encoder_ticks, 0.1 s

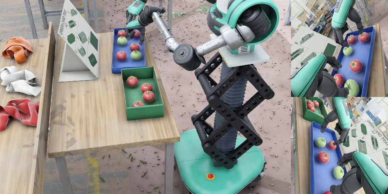R joints -21 57 29 112 87 -65 -46, 404 -393 105, 14 0 -99, 70 70 10, 59, tips 15 10 125, 24 83 126, 6 84 125, -10 40 66, -22 39 59. L joints 55 -8 -69 83 26 -72 25, 423 -243 105, 10 1 -99, -63 77 -6, 58, tips 15 -10 124, 24 -83 125, 7 -83 125, -10 -40 66, -22 -39 59. Torso joints 316. Base. Camera 617 1382 1003, -11 -78 -61, -99 16 -2
1806,2696,2373,3321,3038,1305,1528,59,15,10,125,24,83,126,6,84,125,-10,40,66,-22,39,59,2674,1956,1263,2993,2341,1228,2334,58,15,-10,124,24,-83,125,7,-83,125,-10,-40,66,-22,-39,59,316,0,0,2048

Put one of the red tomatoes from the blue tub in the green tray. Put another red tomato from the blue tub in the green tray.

1800,2699,2413,3234,3082,1256,1441,59,15,9,124,24,84,126,6,84,125,-10,40,66,-21,39,59,2751,1875,1188,2854,2392,1302,2391,58,14,-10,124,24,-83,125,7,-83,125,-10,-40,65,-21,-39,60,316,0,0,2048
